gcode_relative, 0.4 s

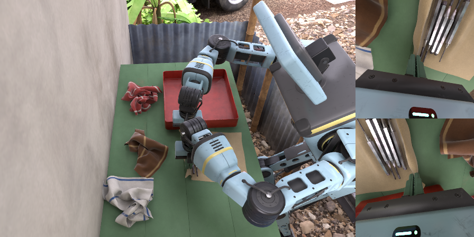R 564 -29 50, 6 1 -100, 100 0 6, 1. L 562 120 48, 5 -1 -100, -100 1 -5, 2. Base. Camera 642 735 974, -4 -68 -73, -100 6 0

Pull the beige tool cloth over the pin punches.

T1 G91 G1 X-17.1 Y-0.1 Z7.0 A0.1 B-6.1 C0.0 S0.6
T2 G91 G1 X-18.0 Y-0.2 Z7.2 A0.1 B-6.1 C0.0 S0.0
